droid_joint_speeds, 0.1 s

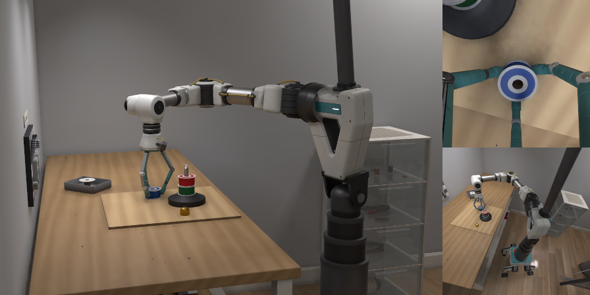R joints 102 70 -97 94 -89 87 -129, 528 -386 29, 0 0 -100, 89 -45 0, 48, tips 0 -28 200, 28 16 200, -27 16 200. Torso joints 261. Base. Camera 1322 1380 538, -51 -84 -18, -86 52 -1

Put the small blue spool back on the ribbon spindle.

[0.16, -0.01, 0.12, -0.02, 0.08, 0.27, -0.19, 0.82, 0.000, 0.008, -0.012, -0.033, -0.018, -0.018, 0.034, -0.010, -0.017, 0.000, 0.000, 0.000, 0.00]
